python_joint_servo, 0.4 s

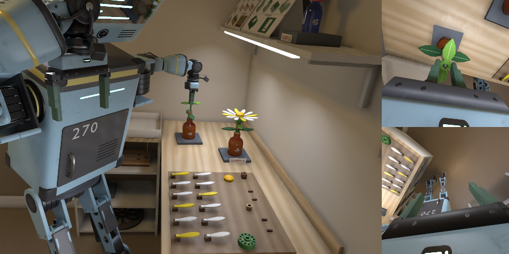R joints 129 46 -65 118 128 -116 85, 303 -206 519, 0 0 -100, 0 -100 0, 110. L joints 103 132 -93 68 93 -86 -20, -65 807 243, -1 -1 -100, 69 -72 0, 26. Torso joints 484. Base. Camera 828 -592 733, -50 79 -36, 83 56 7
right.servo_j([2.248, 0.799, -1.134, 2.067, 2.228, -2.021, 1.490])
right.gripper.move(0.110)
left.servo_j([1.799, 2.303, -1.630, 1.183, 1.626, -1.508, -0.357])
left.gripper.move(0.026)
torso.move(0.484)
base.move(0.000, 0.000, 0.000)

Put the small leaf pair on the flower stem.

left.servo_j([1.863, 2.296, -1.736, 1.170, 1.610, -1.439, -0.360])
left.gripper.move(0.015)
